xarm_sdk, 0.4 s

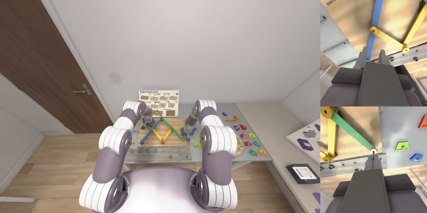R 441 -221 108, 0 0 -100, 1 -100 0, 6. L 526 83 130, 1 0 -100, -57 -82 0, 37. Base. Camera 23 -2 962, 67 -1 -74, -2 -100 0
right.set_servo_cartesian([441.0, -221.5, 108.4, -180.0, -0.3, 0.4])
right.set_gripper_position(51)
left.set_servo_cartesian([526.0, 83.1, 129.7, -179.8, -0.6, -34.6])
left.set_gripper_position(337)
base.move(0.0, 0.0, 0.0)

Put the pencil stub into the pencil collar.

right.set_servo_cartesian([441.2, -221.4, 80.2, -179.9, -0.2, 0.4])
right.set_gripper_position(0)
left.set_servo_cartesian([526.1, 83.0, 129.6, -179.8, -0.6, -34.5])
